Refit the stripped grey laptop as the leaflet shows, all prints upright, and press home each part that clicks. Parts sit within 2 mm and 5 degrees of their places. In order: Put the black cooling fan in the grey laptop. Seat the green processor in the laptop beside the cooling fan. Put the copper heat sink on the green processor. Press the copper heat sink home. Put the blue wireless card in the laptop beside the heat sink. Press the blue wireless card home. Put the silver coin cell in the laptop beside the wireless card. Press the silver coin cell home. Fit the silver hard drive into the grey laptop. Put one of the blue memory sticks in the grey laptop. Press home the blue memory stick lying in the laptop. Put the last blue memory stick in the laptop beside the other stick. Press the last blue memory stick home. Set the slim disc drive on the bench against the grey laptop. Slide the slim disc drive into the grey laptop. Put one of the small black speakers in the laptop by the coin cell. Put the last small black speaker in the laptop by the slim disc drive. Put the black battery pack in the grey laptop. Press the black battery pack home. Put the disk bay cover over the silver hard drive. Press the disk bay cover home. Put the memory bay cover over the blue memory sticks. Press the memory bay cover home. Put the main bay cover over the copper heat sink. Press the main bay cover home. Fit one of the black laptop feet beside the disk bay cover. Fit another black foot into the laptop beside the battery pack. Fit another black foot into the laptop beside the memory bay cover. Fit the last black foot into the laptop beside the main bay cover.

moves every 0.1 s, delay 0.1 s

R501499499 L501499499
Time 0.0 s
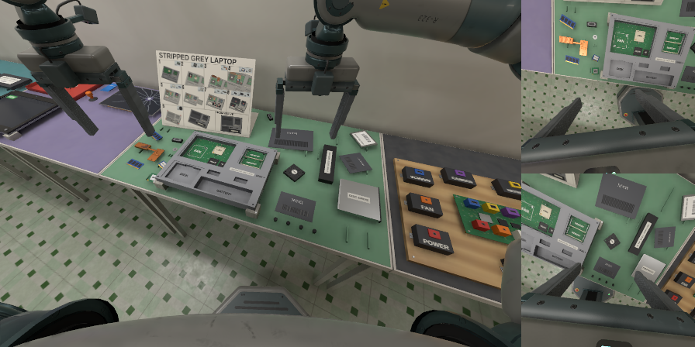C551 R528580347500600500600500498128e609522327 L416573342500600500600500498128e367481277

B501502499
B504508496
B509518492
B514527488
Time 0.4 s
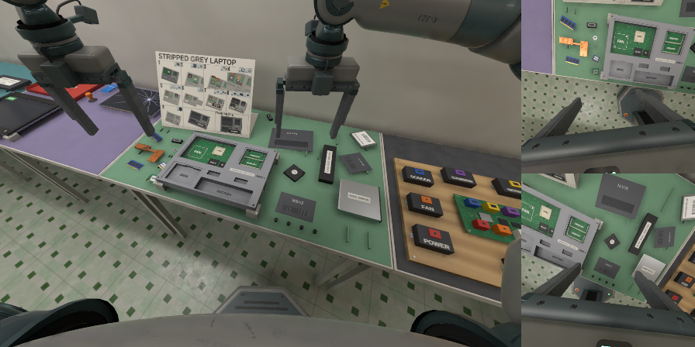C551 R527580348500600500600500498128e609522327 L416573342500600500600500498128e367481276

B518535485
B521542482
B525549479
B528554476
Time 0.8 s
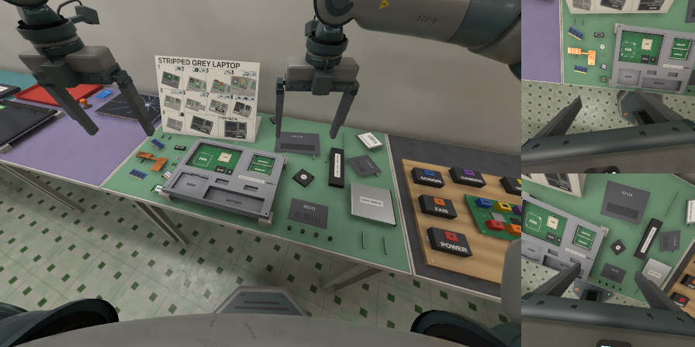C551 R528580348500600500600500498128e611522327 L416573342500600500600500498128e369481275

B530558474
B532562472
B533564471
B534564471
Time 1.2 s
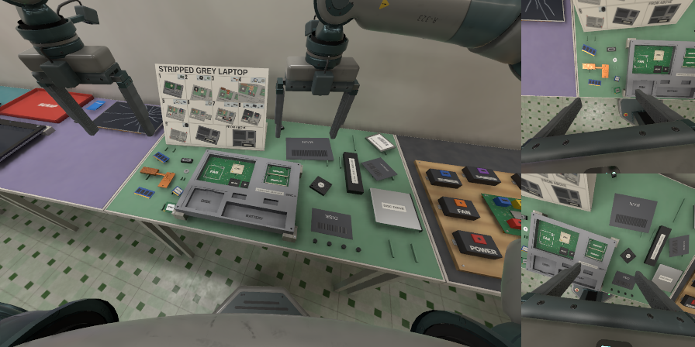C551 R528580348500600500600500498128e611522327 L416573342500600500600500498128e370481274

B533563472
B532562473
B530559474
B528555475
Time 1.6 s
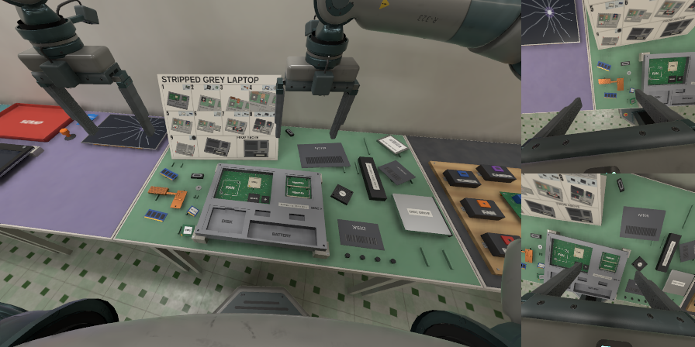C551 R528580347500600500600500498128e612522326 L416574342500600500600500498128e370481274

B525549478
B522543481
B518535484
L502498498 B514527488
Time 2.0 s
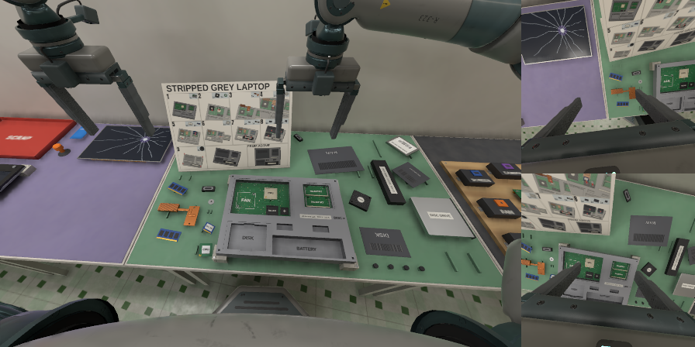C551 R528580347500600500600500498128e612522326 L417574342500600500600500498128e369481275

B509518492
B505510496
hold
hold
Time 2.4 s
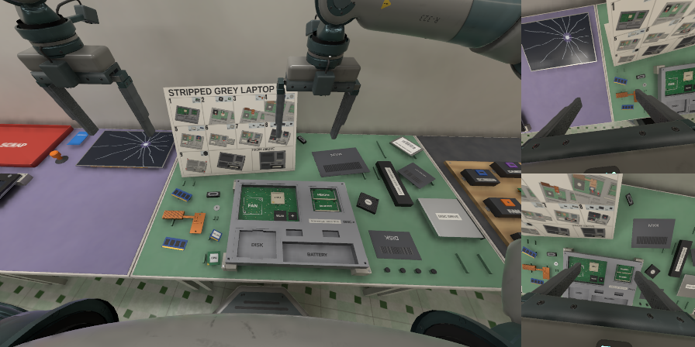C551 R528580347500600500600500498128e611522326 L417573342500600500600500498128e368481276

hold
hold
hold
hold
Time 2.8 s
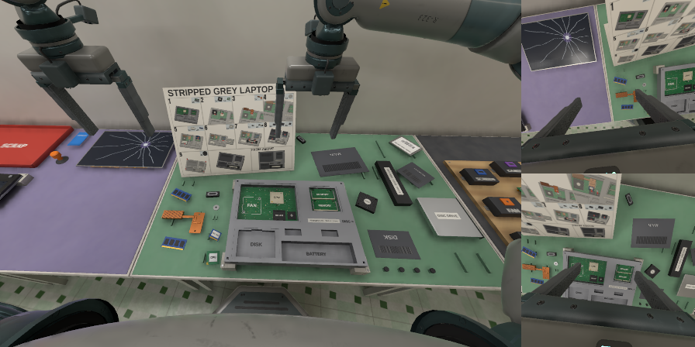C551 R528580347500600500600500498128e609522327 L416573342500600500600500498128e367481277

hold
hold
R508504497500507500460 L494504491500496500500
R516509495500515500460 L484511482500491500500
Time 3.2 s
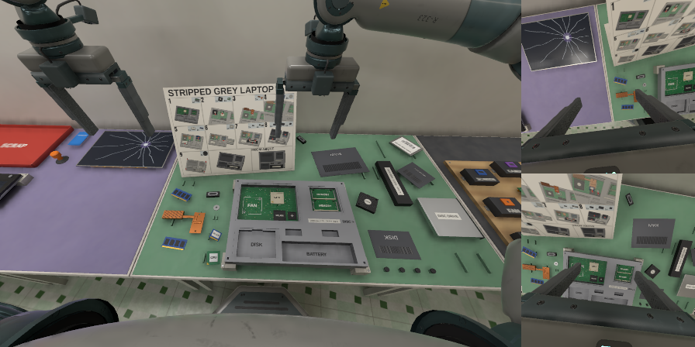C551 R528580347500600500600500497128e609522327 L416573342500600500600500498128e367481277

R528517492500527500460 L471520468500483500500
R536522489500535500477 L461526457500478500500
R542527487500541500500 L454531450500474500500
R544529487500543500500e540512474 L452533447500472500500
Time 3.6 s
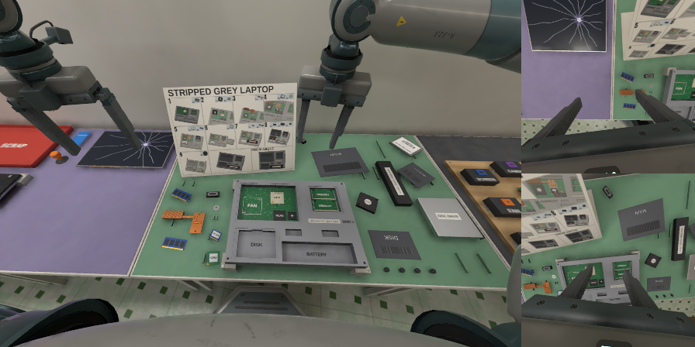C551 R537586345500600500594500467072e617524323 L406580331500600500598500518128e360485268

R543528487500542500500 L453533449500473501500
R541526488500540500500 L455531451499474501500
R540524488500539500500 L457530453499475501500e481527447
R539524489500538500500 L458529454499476501500e491514447
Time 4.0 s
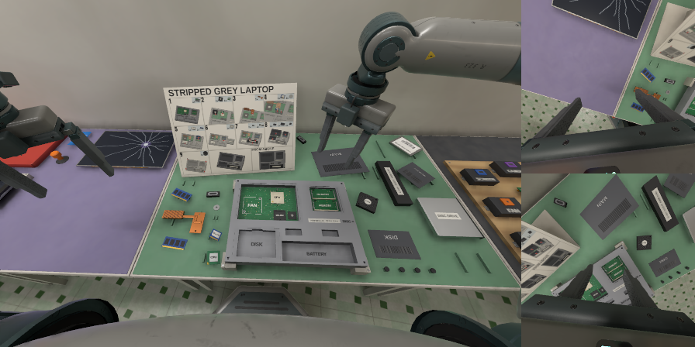C551 R551595341500600500568500426072e630528315 L390592315501600501588499547128e346499248

R540525489500538500500 L457529454499476501500e501499449
R542527488500540500500 L456530452499475501500
R544528488500543499500 L455529452499475501500
R544528488500544499500 L460526456499477502500
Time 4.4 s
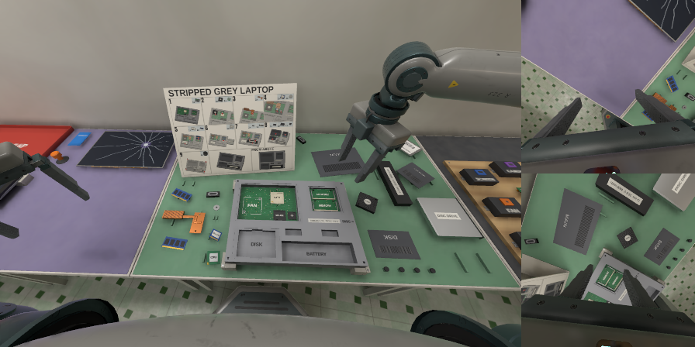C551 R565604338499600500528500404072e641534305 L376603300501600500571499570128e345501230

R542527488500545499500 L466521463499481502500
R538525489500545500500 L475516473499486501500
R534523490500542500500e519512470 L483511482500490501500
R530522491500534500500e516510473 L490505490
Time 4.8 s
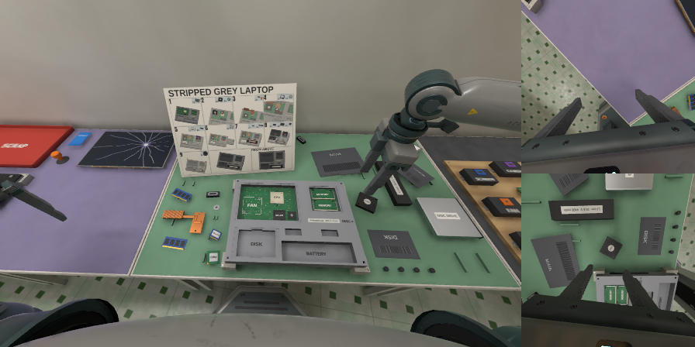C551 R578614335500600500475500403072e650540293 L365610289501600500555500584128e349497219

R526520492500525499500
R521518494
R515515496501506500500
R509511498
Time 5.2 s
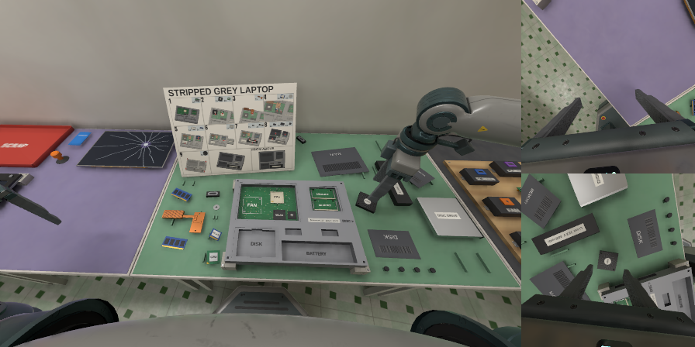C551 R587620332500600500450500414072e655544285 L363611287500600500552500586128e350496217

R504506498
R501502499
hold
hold
hold
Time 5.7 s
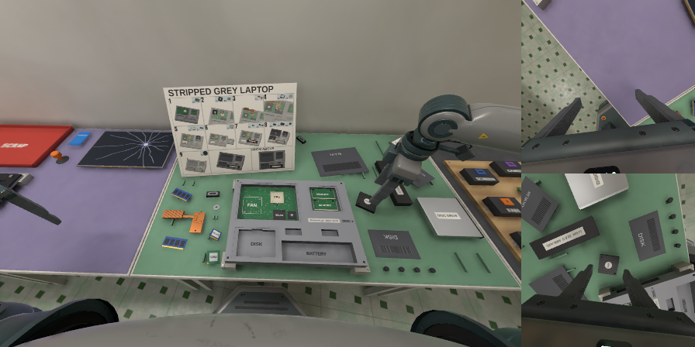C551 R588623332500600500449500414072e657545282 L363611287500600500552500586128e350496217

hold
L501499498
R500499498
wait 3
R500510499 L500499499
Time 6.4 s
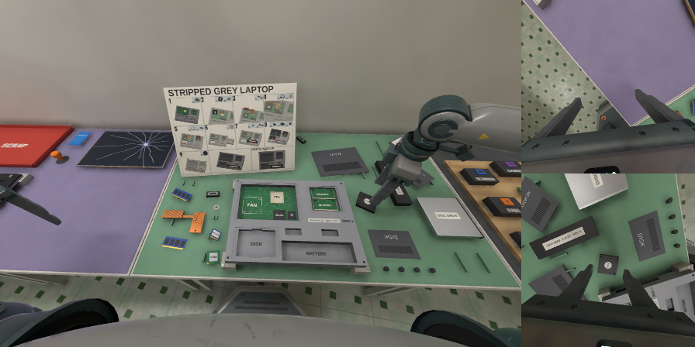C551 R588623332500600500449500414072e657545282 L363611287500600500552500586128e350496217

R499521499499501499500
R499532499
R499536500
R500531499
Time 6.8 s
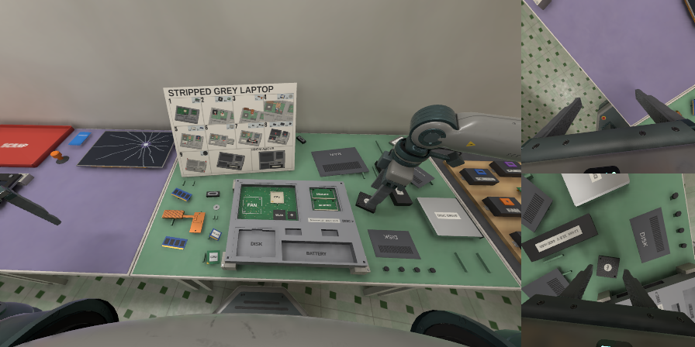C551 R588630332501600499448500414072e656547284 L363610287500600500552500586128e350496217

R500524499
R500513499
hold
hold
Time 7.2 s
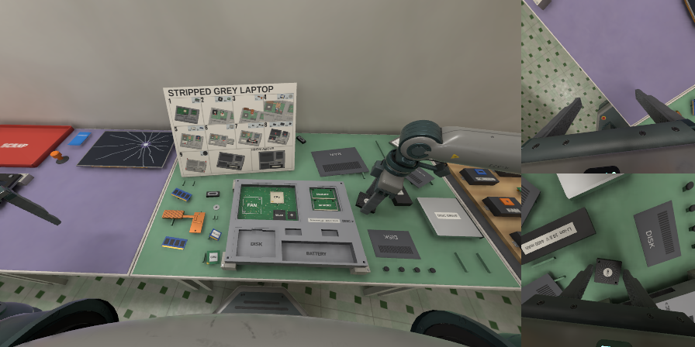C551 R588638332501600499448500414072e655551285 L363610287500600500552500586128e350496217

hold
R500499499500500501473
hold
hold
hold
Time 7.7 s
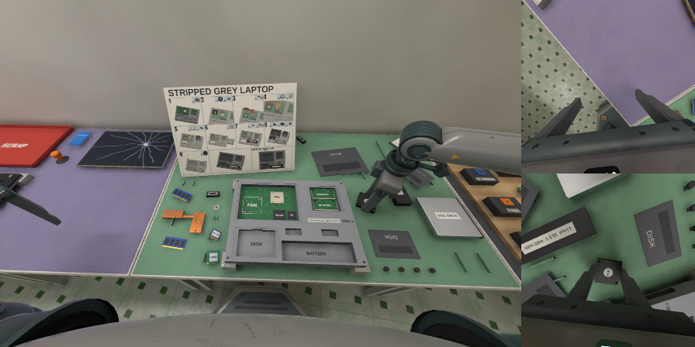C551 R588638332500600499448499414057e656552285 L363610287500600500552500586128e350496217

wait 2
R501486499e501492500
R499472499e500486499
R490453499501498500500e497479504
R476446497500497500500e490477516
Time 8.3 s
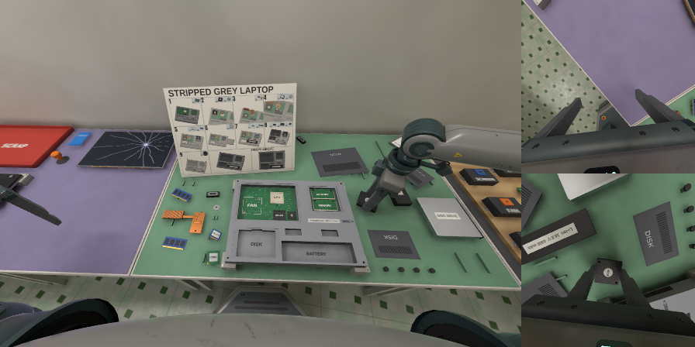C551 R588635332500600500448500414057e656550284 L363611287500600500552500586128e350496217

R455455496500493499500e480477535
R437472495499490499500
R425488494499488500500
R420496494499487500500
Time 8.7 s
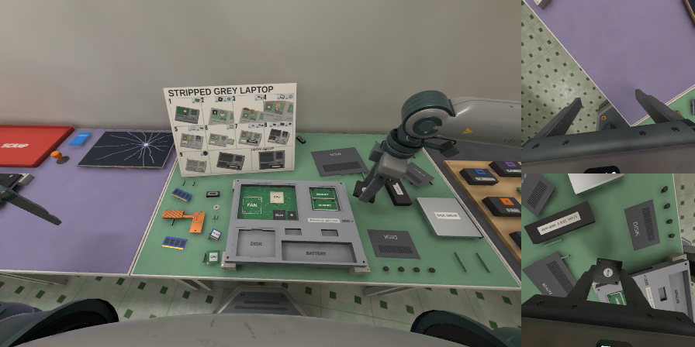C551 R575619331501600500454500411057e650542294 L363611287500600500552500586128e350496217

R419499494500487501500e441495566
R420499493500487501500e434494563
R420499493500488501500e430494558
R420499493500488501500e425496553
